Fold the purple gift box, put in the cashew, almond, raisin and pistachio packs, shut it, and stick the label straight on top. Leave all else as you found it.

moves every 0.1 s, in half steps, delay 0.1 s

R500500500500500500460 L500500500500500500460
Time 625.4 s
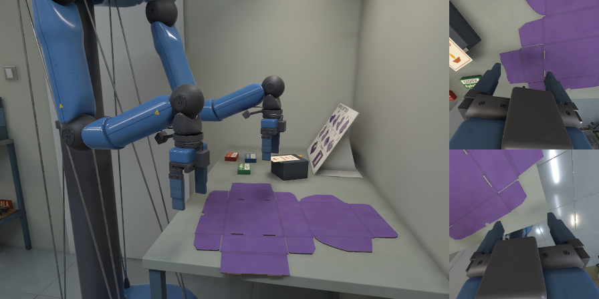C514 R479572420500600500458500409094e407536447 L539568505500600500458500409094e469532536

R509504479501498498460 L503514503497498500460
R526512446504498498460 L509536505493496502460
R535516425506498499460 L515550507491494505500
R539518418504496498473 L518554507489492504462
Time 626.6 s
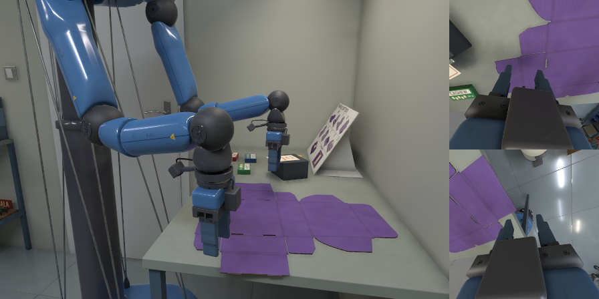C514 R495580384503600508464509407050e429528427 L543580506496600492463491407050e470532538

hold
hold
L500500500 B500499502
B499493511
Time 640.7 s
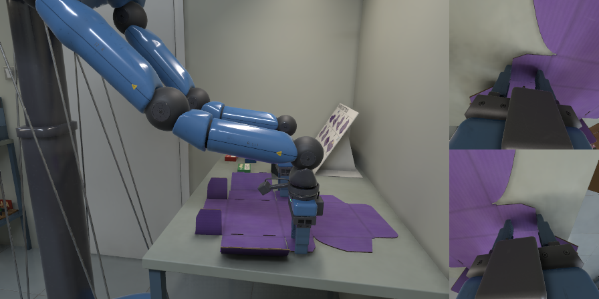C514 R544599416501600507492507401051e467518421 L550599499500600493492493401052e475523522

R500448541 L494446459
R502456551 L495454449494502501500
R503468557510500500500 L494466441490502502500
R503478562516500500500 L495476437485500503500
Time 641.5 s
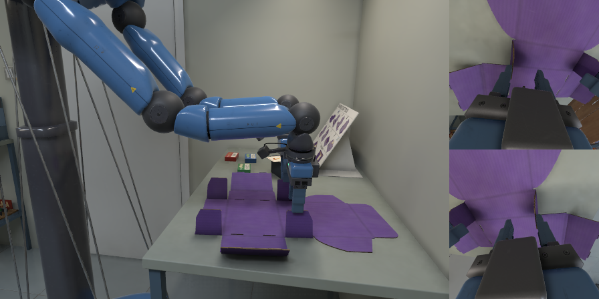C514 R545582436502598520492521402050e465520427 L548582479499598479492479402050e474522516

R503550544527500499500 L496550458475500503500
R506548533523500498500 L501546467479500501500
R502544523 L501544477487500500500
R499538514 L497540485
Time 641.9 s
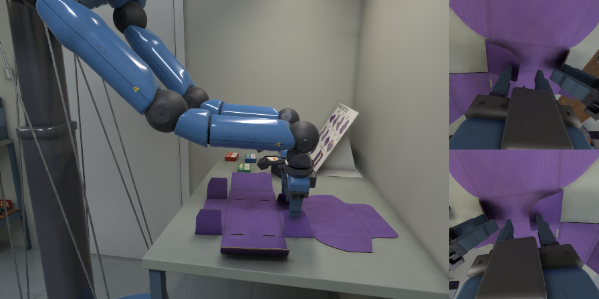C514 R546591446503592539492539408050e466519426 L548591469497592462492462408050e475521516

R498522509 L496522492
R497508503
L500500500
hold
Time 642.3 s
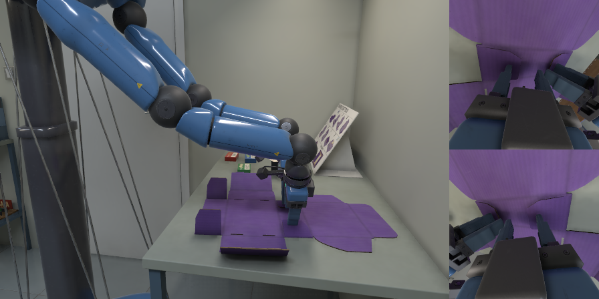C514 R546596448504592540492540409050e468517427 L547596467497592460492460409051e477519515

R500494497500498500500 L500494503
R500462484500490497500 L501460514499506494500
R499428473497480495540 L501424527499514489490
R497422469494468492540 L484420523498522480500
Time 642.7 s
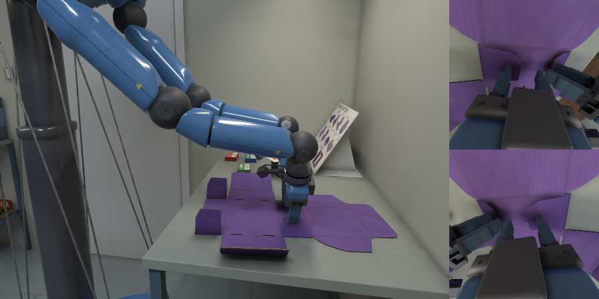C514 R546593447503592540496540408050e467518426 L548593468498592460490460409051e475521516

R496434471490460490540 L464434509499530473500
R496458476489454488540 L446460490499540466500
R498482480487448487531 L434482470498546462500
R500494482489444486500 L435502450497546459500
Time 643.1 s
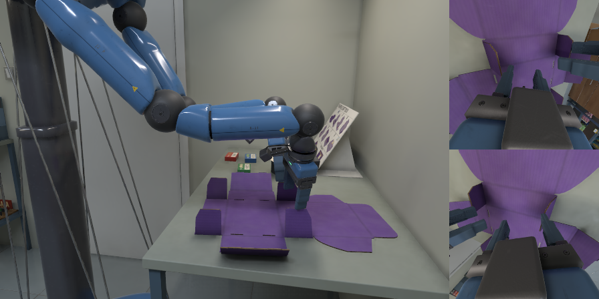C514 R545579440500594534525533409076e466519425 L541578470507591458463464415040e462531520

R500494482489444486500 L442514432497546459500
R501494483489444486500 L447522423497548459500
R501494483489444486500 L448524421497548459500
R501498480486446486500 L448522421496546461500
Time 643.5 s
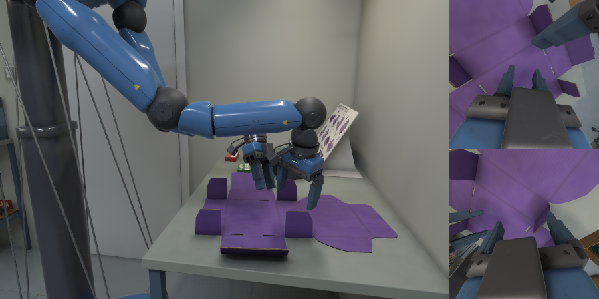C514 R545578436498597525564520426092e467518426 L528581456519586452427480435040e446538521

R501502477486444486500 L451520427495542462500
R501504477489444486500 L470512455496526476500
R502506476489446486500 L489504486499510492500
R503506477487446484500
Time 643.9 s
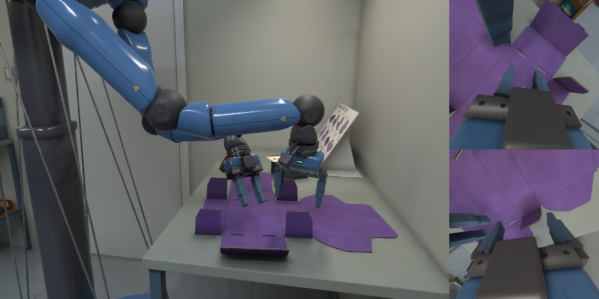C514 R546578432500599515591506458092e465519426 L519585442525579444408500460040e439540521

R502506478489448486500
R500504487492468491500
hold
R500500500
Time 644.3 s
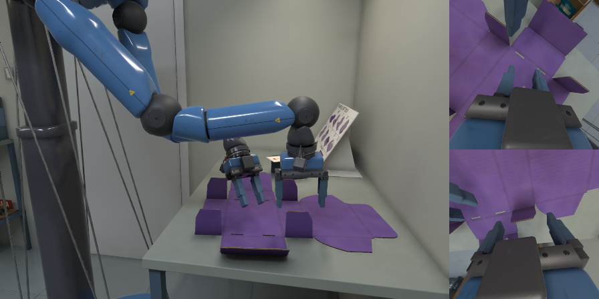C514 R546579427506599508599495491092e463522426 L519585442525579444408501461040e439540521

R500498500500500500500
hold
R500506500 L500508500
R500540500502500501500 L499540502
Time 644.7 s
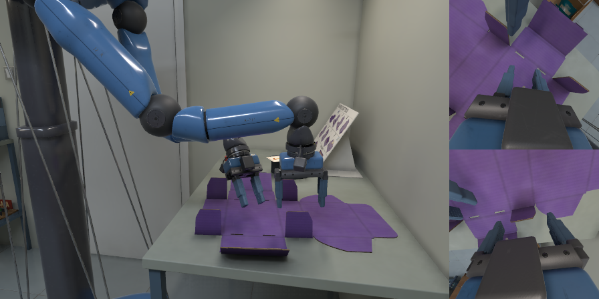C514 R546579427506600508600494492092e462522426 L519585442525579444408500461040e439540521

R499576502 L499570502
R499590502502500501500 L499568502
R499578502 L500546500499500502500
R489538501 L500526500
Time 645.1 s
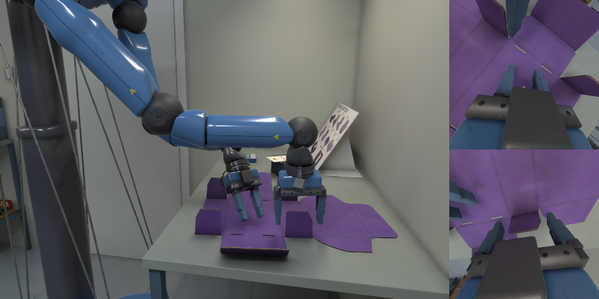C514 R546593427505600509600496492092e464521426 L518597442524579444408500461040e439540521

R479498501 L499512502
R479474501 L497512503
R484464500
R479464501 L499512502
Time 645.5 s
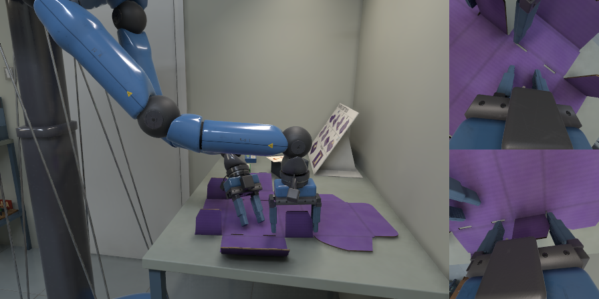C514 R543595428506599509600495492093e461523426 L519599442525578443408500461040e440539521

R469464503
R455468505
R445472504
R435482504499500507500
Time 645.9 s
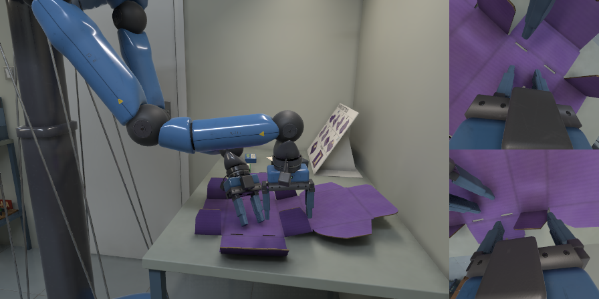C514 R538586428508599508599493492093e453529426 L519599442524578443408500461040e440539521

R432490504501500508500
R431502506501500511500
R437510505501500514479
R455516505
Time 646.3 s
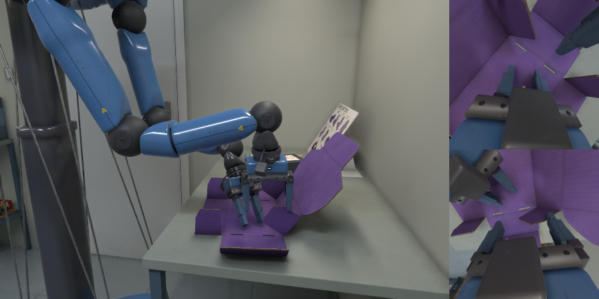C514 R524582429506599508600495492093e442535427 L519599442524578443408500461040e440539521

R475518503
R487516500
R496510499 L496504502
R498508499501500506500 L488468511
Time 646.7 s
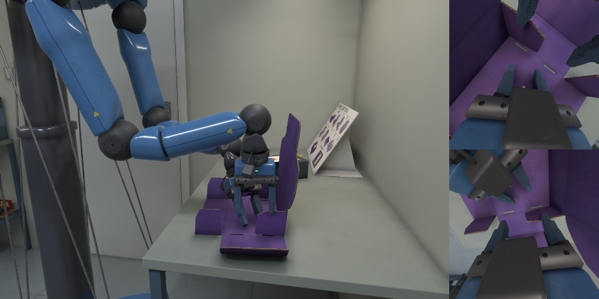C514 R518583430503600509600498492072e438537427 L519599442524578443408500461040e440539521

L479426519
R500506503501508511500 L478400524500498500500
R501504506502516517500 L476402527500494497500
R502504510502526520500 L475430544493476489500
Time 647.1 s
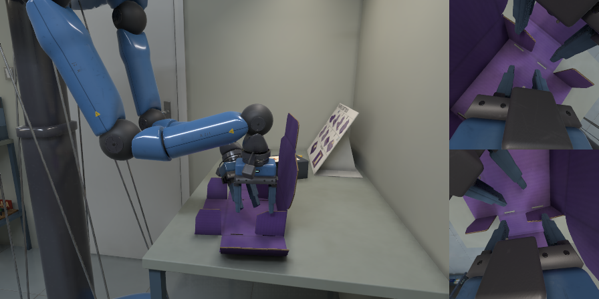C514 R518583430500600509599501490072e439536427 L515586446525578443408500460040e435541524

R502504510503534518500 L472462563487458481500
R502506510503536513500 L471482574483448476500
R502510510502534507500 L474492577482446475500
R501510508500522503500 L475498572483450476500
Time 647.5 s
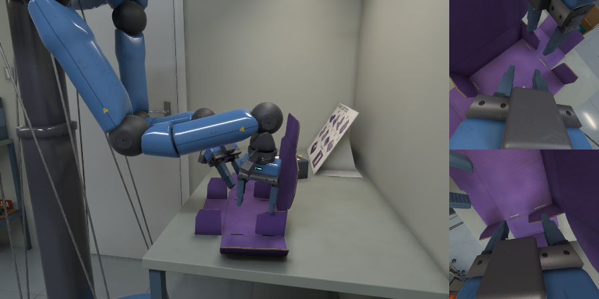C514 R519582432492599512594511468071e444534427 L509576458549570447423506437040e417543537

R499510502500510503500 L477500566485452477500
L478500562484456479500
L479500560485460480500
L479502560487460481500
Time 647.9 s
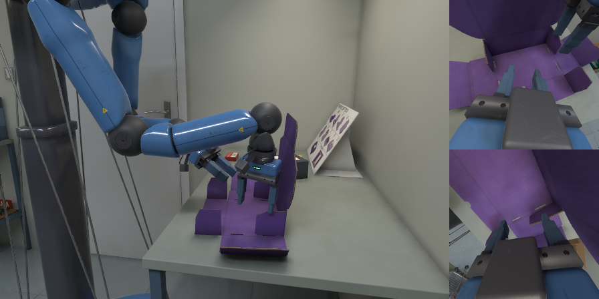C514 R519582433494599513590511459071e444534428 L503575473576553463452508413040e402540552

L479500560485456480500
L477500566485454477500
L480498559488460480500
L490496531492478488500
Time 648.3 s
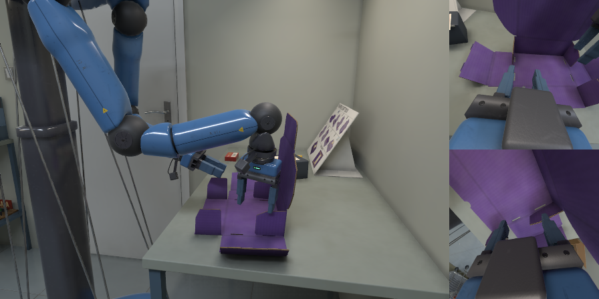C514 R519582433494599513590511459072e444534428 L498576487591538485482503402040e401538562

hold
hold
hold
hold
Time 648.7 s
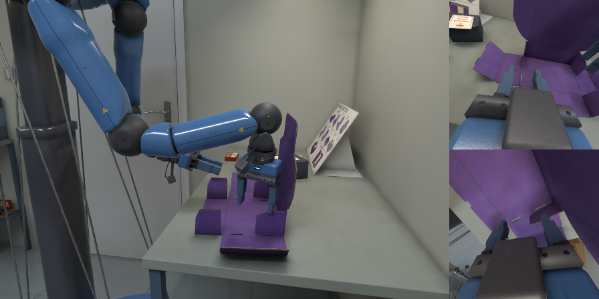C514 R519582433494599513590511459072e444534428 L496575491594532492492500400040e403537563

hold
L503500500
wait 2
L504542498502500501488
R496508499 L504578498502500501472
L503572500
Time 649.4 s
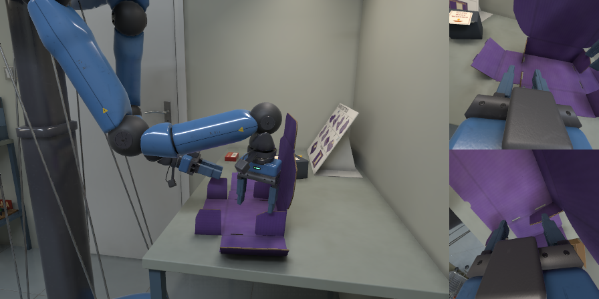C514 R519582433494599513590511459072e444534428 L497581491594533493492500400040e403538562

R496508499 L500550500500500500461
R496508499 L500524500
R496508499
hold
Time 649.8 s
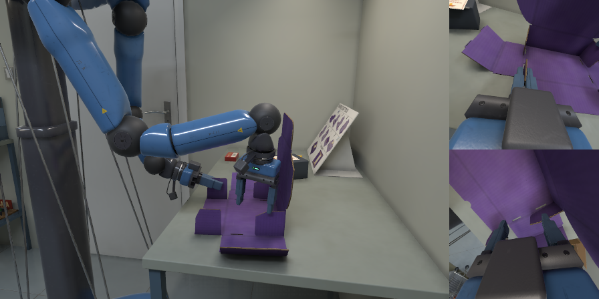C514 R518583433494599513590511459072e443535428 L497590491594532492492500400007e405539559

L502504501502500504500
R498506499 L509502502504500521500
L516500503504498539500
L523500503504498549500
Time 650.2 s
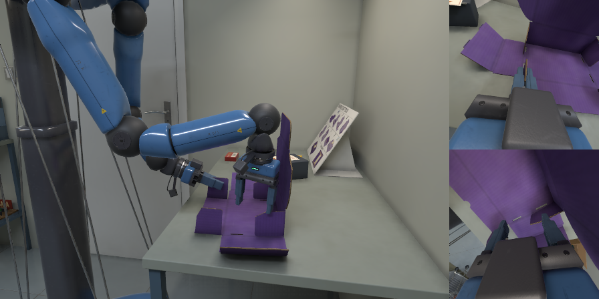C514 R518583433493599513590511459072e443535428 L498589491591542493492500400006e404539559

L526500500504498552500
L527500499506498556500
L530502498506498562500
L531506497505498563500
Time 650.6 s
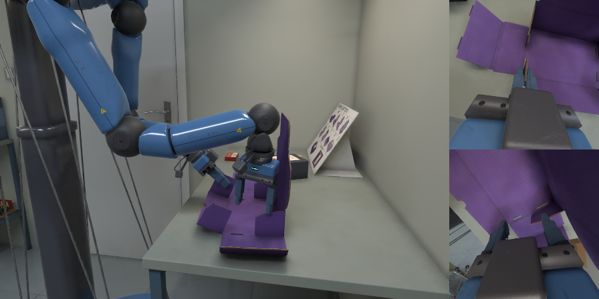C514 R518583433493599513590511459072e443535428 L503589491567574495492500400007e404541549

L531510497505498566500
L528514497507498568500
L527518499507498565500
L524522499507498565500
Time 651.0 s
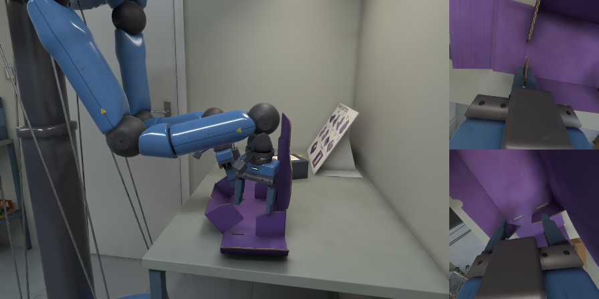C514 R518583433493599513590511458072e443535428 L509590490524597498491500400006e424543533

L521524499506498562500
R500506497500490503500 L516524500505498551500
R498506493500474503500 L512520502504500539500
R497506487500462503500 L506516502504500524500
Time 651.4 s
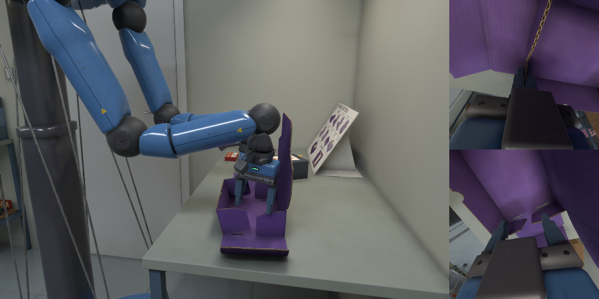C514 R517583433493599512592511463071e443535428 L514594490481598501492500400006e450537522

R497506485502454501500
R497512487499462494500 L499508502502500501500
R498518493498478483500 L499508502500500500519
R498518499500492482500
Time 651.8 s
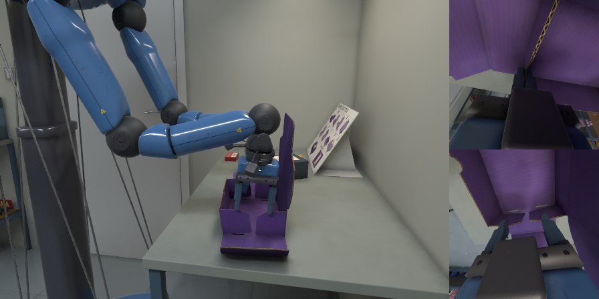C514 R517583430494599509599507490071e442535427 L514594490474596502492500400006e456534520

R500516500
hold
L503502500501500498500
hold
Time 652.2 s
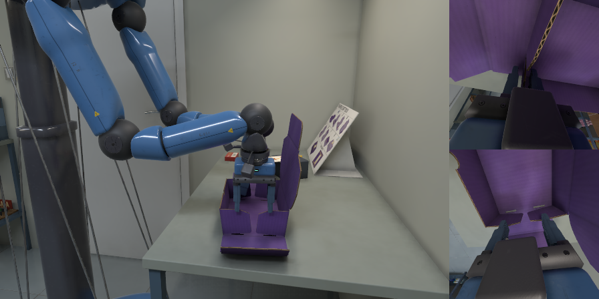C514 R517583430501600509600500491071e438537427 L514595490474596502492500400025e456534520

hold
hold
L503462500499500489500
L504422501495500481475
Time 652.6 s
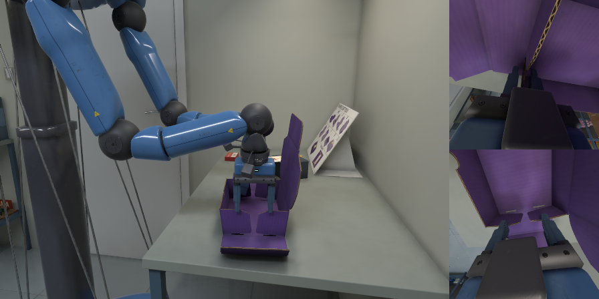C514 R517583430501600509600500491071e438537427 L514594490475597502492500400025e456534520

L506416515486498476500
L512432533479498475500
L520458555470500486500
L526482573464502499500
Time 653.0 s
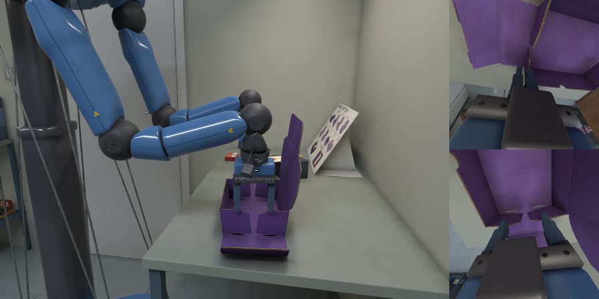C514 R517583430501600509600500491071e438537427 L515577495493599490492489401003e447538525

L528498582463502498500
L527508584464502494500
L525516583466500488500
L525522583470498486500
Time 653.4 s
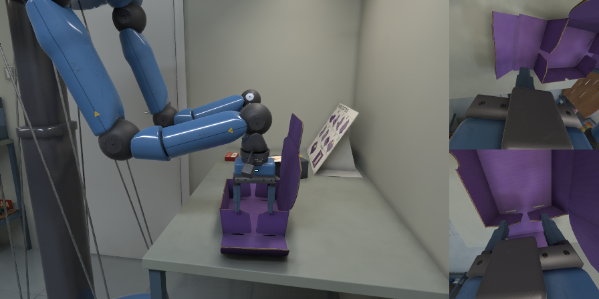C514 R517583430501600509600500491071e438537427 L521577513495592462489462408000e446539534

L522530580473498486500
L520540573473500486500
L515562551476500488500
L508574528482498490500
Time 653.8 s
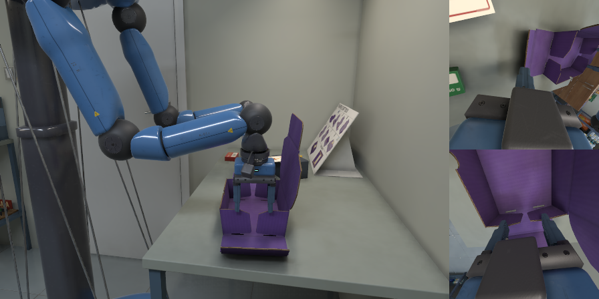C514 R517583430501600509600500491071e438537427 L525585530505582443485444419000e445539542

L504550511491498492500
L502518501
hold
L501500498502500501500
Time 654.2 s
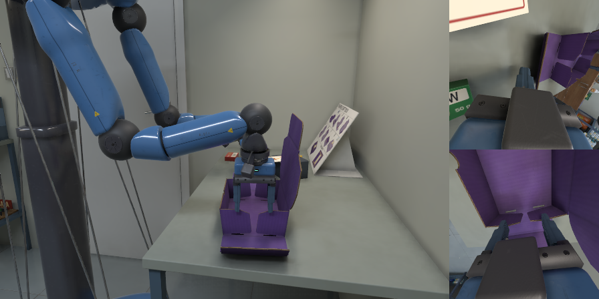C514 R517583430501600509600500491071e438537427 L526593532509577437483439422000e445539544

R497518500499498502494 L502504494
R494518501 L507520467
R492520501 L507534438499502502500
L501524423
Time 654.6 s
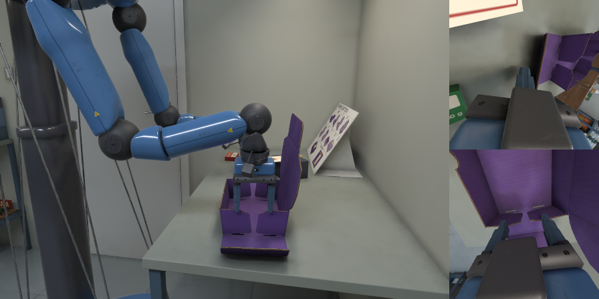C514 R517583430501600508600500492071e438537427 L526596527508578438483439422000e445539543

R493518499502500501500 L498502423
L496474445
L497452472
L499444476500500500500
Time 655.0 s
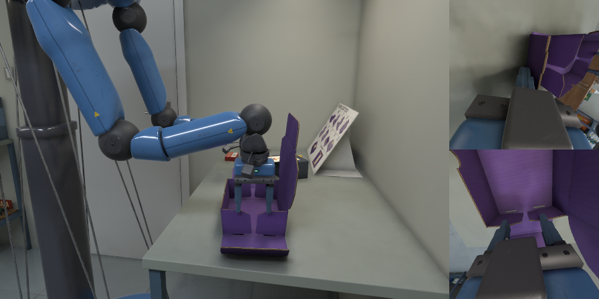C514 R517583430501600509600500492065e438537427 L526594514508578438483439422000e443540539

L498446467
L497454459
L497462453500500500518
L494472451504500498500
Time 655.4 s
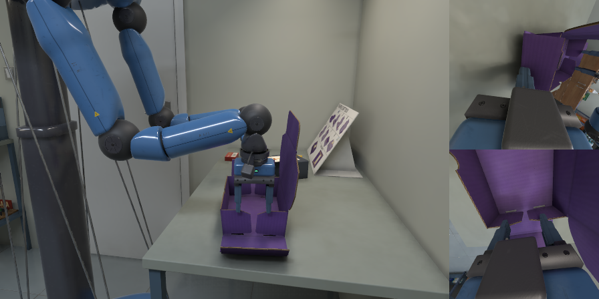C514 R517583430501600509600500492065e438537427 L525583507508578438483440422000e441540537

L492484450511498496540
L494496454515496494500
L500504459519496492540
L503512464525496492540
